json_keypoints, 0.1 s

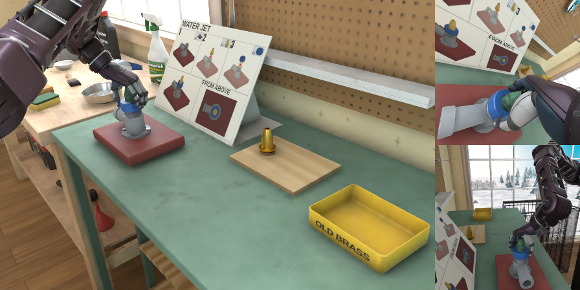R 535 12 122, 0 0 -100, 41 -91 0, 51, tips 13 9 105, 17 74 105, 3 72 105, -11 68 102, -23 69 92. Base. Camera -213 -718 515, 75 47 -47, 50 -87 -7
{"arm": {"points": [535.3, 11.4, 241.6, 520.7, 44.2, 121.6, 549.9, -20.9, 121.5], "thumb": [12.8, 9.0, 104.7], "index": [17.4, 73.7, 105.4], "middle": [2.6, 72.3, 105.2], "ring": [-10.7, 67.9, 102.4], "little": [-23.2, 69.2, 92.1]}, "base": [0.0, 0.0, 0.000]}

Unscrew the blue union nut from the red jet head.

{"arm": {"points": [535.7, 11.1, 242.1, 514.8, 30.2, 122.2, 556.3, -7.8, 122.1], "thumb": [15.3, 43.9, 95.2], "index": [17.0, 51.1, 102.5], "middle": [3.3, 58.9, 102.5], "ring": [-10.7, 66.4, 102.4], "little": [-23.2, 68.4, 92.1]}, "base": [0.0, -0.1, -0.001]}
